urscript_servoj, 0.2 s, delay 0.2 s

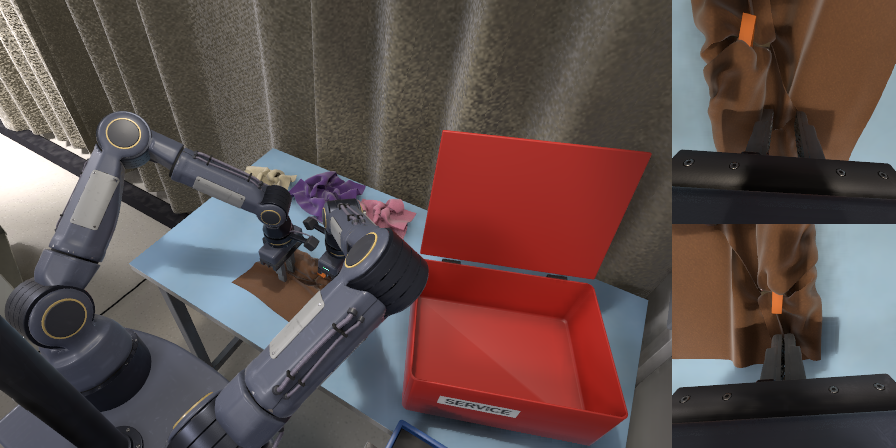R joints 8 49 28 91 -47 58 -48, 511 -117 31, 0 5 -100, 100 0 0, 1. L joints 1 58 36 93 -56 59 -27, 472 10 15, 0 -5 -100, -100 0 0, 24. Torso joints 517. Base. Camera -18 -448 868, 59 37 -72, 54 -84 0
servoj([0.1467, 0.8570, 0.4905, 1.5901, -0.8153, 1.0051, -0.8335]) # right
rq_move(252) # right
servoj([0.0168, 1.0086, 0.6286, 1.6225, -0.9824, 1.0371, -0.4769]) # left
rq_move(200) # left
set_torso([0.517])
set_base([0.000, 0.000, 0.0000])

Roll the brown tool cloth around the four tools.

rq_move(255) # right
servoj([0.0176, 0.9893, 0.6399, 1.6215, -0.9653, 1.0557, -0.4868]) # left
rq_move(151) # left
set_base([0.000, 0.000, -0.0002])
